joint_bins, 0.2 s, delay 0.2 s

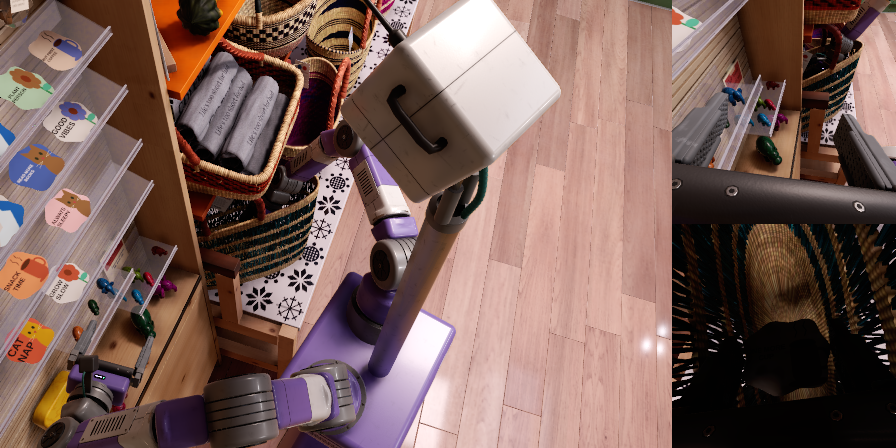R joints 40 61 15 92 9 17 85, 505 -253 174, 30 44 -85, 76 -64 -6, 76. L joints 41 8 0 103 52 85 41, 398 292 614, 39 -86 -33, -92 -33 -23, 94. Torso joints 92. Camera -72 504 1663, 21 -51 -83, -86 -49 9

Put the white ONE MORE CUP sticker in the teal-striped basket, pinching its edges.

120 140 120 114 125 132 128 195 128 128 128 128 128 128 128 255 128
